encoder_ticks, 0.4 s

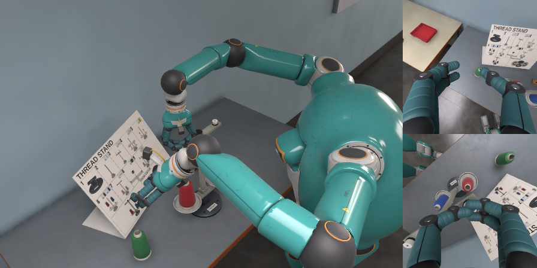R joints 114 29 -76 70 104 -94 42, 503 30 351, 1 1 -100, 92 39 1, 0, tips 0 -4 126, 12 1 128, -12 1 128. L joints 98 95 -68 117 -98 59 -48, 541 299 431, 70 -14 -70, -20 -98 0, 38, tips 0 28 146, 12 -27 146, -12 -27 146. Torso joints 471. Base. Camera 285 905 1088, 13 -78 -61, -99 -13 -5
3344,2377,1184,2840,3229,980,2530,0,0,-4,126,12,1,128,-12,1,128,3158,3130,1274,3379,936,2715,1497,38,0,28,146,12,-27,146,-12,-27,146,471,0,0,2048

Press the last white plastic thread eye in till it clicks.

3330,2376,1178,2850,3219,992,2534,0,0,9,118,12,-9,122,-12,-9,122,3161,3129,1276,3378,937,2717,1497,38,0,28,146,12,-28,146,-12,-27,146,471,0,0,2048
